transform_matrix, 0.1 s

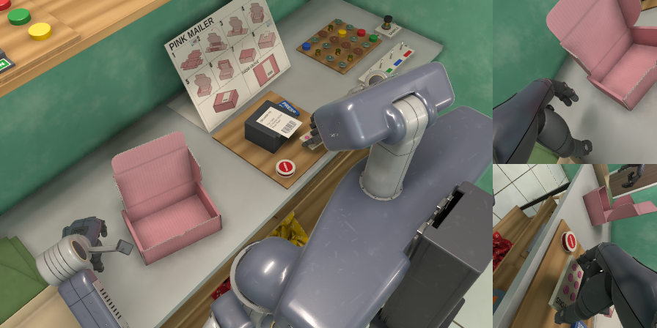R 370 -350 71, 47 -4 -88, 12 99 2, 60, tips 15 -4 125, 15 97 126, 6 45 63, -10 41 57, -21 41 51. L 479 320 154, 7 -6 -100, -79 61 -9, 68, tips 15 -5 124, 24 -88 125, 6 -88 125, -10 -40 66, -21 -40 59. Base. Camera -130 490 1117, 43 -46 -78, -74 -68 -1
right matrix: -0.876 0.118 0.467 0.370 0.112 0.993 -0.041 -0.350 -0.469 0.017 -0.883 0.071; gripper: 0.060; thumb: 0.015 -0.004 0.125; index: 0.015 0.097 0.126; middle: 0.006 0.045 0.063; ring: -0.010 0.041 0.057; little: -0.021 0.041 0.051
left matrix: -0.610 -0.790 0.068 0.479 -0.793 0.607 -0.056 0.320 0.003 -0.088 -0.996 0.154; gripper: 0.068; thumb: 0.015 -0.005 0.124; index: 0.024 -0.088 0.125; middle: 0.006 -0.088 0.125; ring: -0.010 -0.040 0.066; little: -0.021 -0.040 0.059
base: 0.000 0.000 0.000

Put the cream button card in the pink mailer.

right matrix: -0.877 0.117 0.465 0.367 0.111 0.993 -0.039 -0.341 -0.467 0.018 -0.884 0.119; gripper: 0.045; thumb: 0.016 0.013 0.127; index: 0.015 0.082 0.128; middle: 0.006 0.045 0.062; ring: -0.010 0.042 0.056
left matrix: -0.610 -0.790 0.068 0.479 -0.793 0.607 -0.056 0.320 0.003 -0.088 -0.996 0.153; index: 0.024 -0.088 0.126; ring: -0.010 -0.040 0.067; little: -0.022 -0.040 0.059
